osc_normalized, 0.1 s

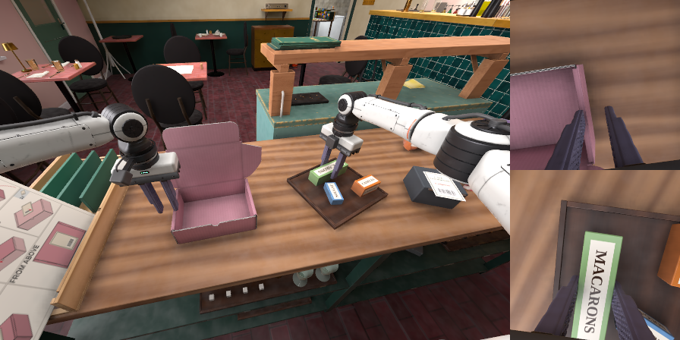R 609 -397 38, 0 0 -100, -96 -29 -1, 45. L 523 153 83, 0 -1 -100, 0 100 -1, 30. Base. Head -12 42. Camera 150 -18 517, 73 -16 -67, -21 -98 0

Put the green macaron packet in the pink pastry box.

[0.000, 0.004, 0.106, 0.000, 0.000, 0.000, 0.35, 0.000, 0.000, 0.000, 0.000, 0.000, 0.000, 0.54, 0.000, 0.000, 0.000, 0.000, 0.000]
